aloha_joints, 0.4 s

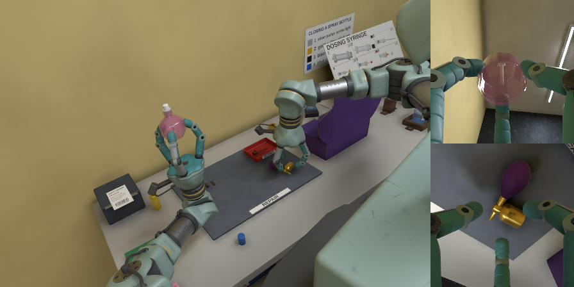R joints 80 57 -89 103 -130 98 -75, 494 -330 52, 7 0 -100, 2 -100 0, 50, tips 0 -33 147, 29 17 146, -28 16 147. L joints 62 9 -90 71 25 128 112, 526 18 342, 9 2 100, -75 66 5, 43, tips 0 29 146, 26 -15 146, -25 -14 146. Torso joints 378. Base. Camera 20 278 668, 67 -48 -56, -65 -75 -14
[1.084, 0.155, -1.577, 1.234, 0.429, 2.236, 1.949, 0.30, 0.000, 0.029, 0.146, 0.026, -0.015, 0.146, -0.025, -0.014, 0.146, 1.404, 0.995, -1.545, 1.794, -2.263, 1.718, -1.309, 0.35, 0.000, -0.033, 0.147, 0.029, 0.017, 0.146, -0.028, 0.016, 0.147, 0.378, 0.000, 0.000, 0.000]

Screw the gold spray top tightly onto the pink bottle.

[1.085, 0.156, -1.577, 1.235, 0.430, 2.235, 1.949, 0.20, 0.000, 0.008, 0.137, -0.001, 0.001, 0.131, 0.002, 0.002, 0.130, 1.347, 0.984, -1.549, 1.771, -2.278, 1.659, -1.288, 0.25, 0.000, -0.024, 0.147, 0.023, 0.014, 0.146, -0.022, 0.012, 0.147, 0.378, 0.000, 0.000, 0.000]
